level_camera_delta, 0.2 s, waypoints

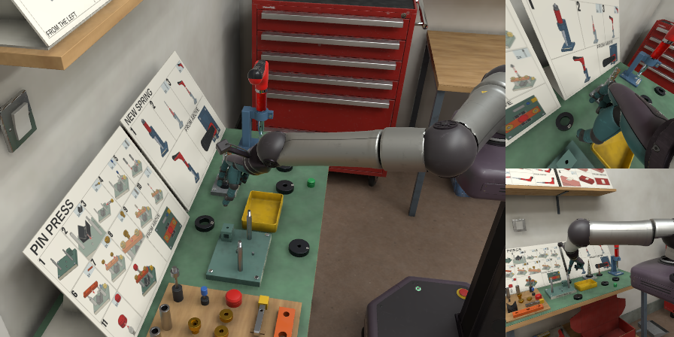R -76 798 1002, -39 92 -10, -24 0 97, 41, tips 15 8 124, 15 85 125, 6 44 74, -10 40 66, -21 39 59. Camera 895, 0 59 81, 100 0 0

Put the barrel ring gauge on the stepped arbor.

R454552480500504501501t500500500i500500500m500500500l500500500
